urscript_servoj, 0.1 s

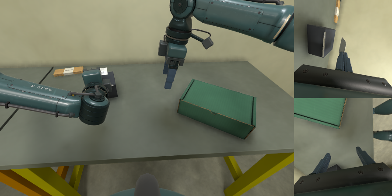R joints 104 22 -92 78 107 -91 -32, 513 -67 169, -4 12 -99, -100 3 4, 81. L joints 99 37 -118 123 7 -97 24, 544 182 155, 95 27 -17, 16 4 99, 0. Torso joints 360. Base. Head 0 42. Camera 113 0 435, 74 0 -67, 0 -100 0
servoj([1.8065, 0.3891, -1.6120, 1.3569, 1.8754, -1.5824, -0.5588]) # right
rq_move(68) # right
servoj([1.7345, 0.6394, -2.0580, 2.1513, 0.1303, -1.6918, 0.4209]) # left
rq_move(255) # left
set_torso([0.360])
set_base([0.000, 0.000, 0.0000])
set_head([0.0014, 0.7309])

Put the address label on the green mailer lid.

servoj([1.7336, 0.6382, -2.0583, 2.1504, 0.1283, -1.6929, 0.4216]) # left
set_base([0.000, 0.000, -0.0002])
